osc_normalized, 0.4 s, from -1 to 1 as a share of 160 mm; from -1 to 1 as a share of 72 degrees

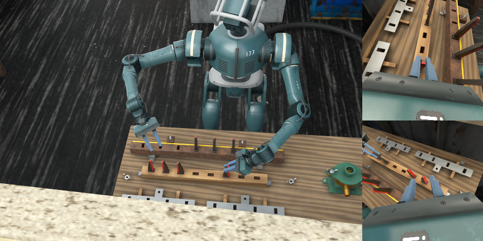R 561 -338 210, 55 46 -70, 64 -77 0, 36. L 586 -11 112, 1 -76 -65, -100 -2 0, 12. Base. Camera 1478 8 1589, -61 -14 -78, -14 99 -7

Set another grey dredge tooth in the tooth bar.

[0.000, 0.000, 0.000, 0.000, 0.000, 0.000, 0.35, -0.001, -0.001, 0.158, 0.000, 0.000, 0.000, 1.00, 0.000, 0.000, 0.000]
